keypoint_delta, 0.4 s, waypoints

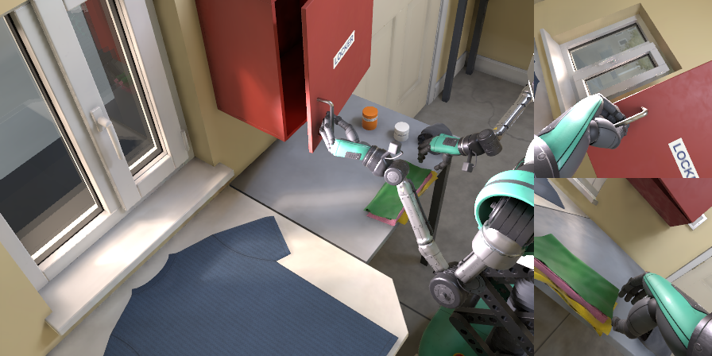R 399 1347 1263, -24 95 20, -81 -31 49, 38, tips 15 20 124, 21 74 125, 4 73 125, -12 74 121, -27 76 109. L 77 984 1113, -27 -34 90, 96 1 29, 0, tips 14 -49 120, 19 -55 125, 4 -50 122, -12 -50 122, -28 -53 109. Base. Camera 2169, -7 73 68, 100 9 0

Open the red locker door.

R499499501502501497501502498t500500500i500500500m500500500r500500500l500500500 L527501487508500502507500503t506472482i500521490m501504497r500500500l499502500 B500500500
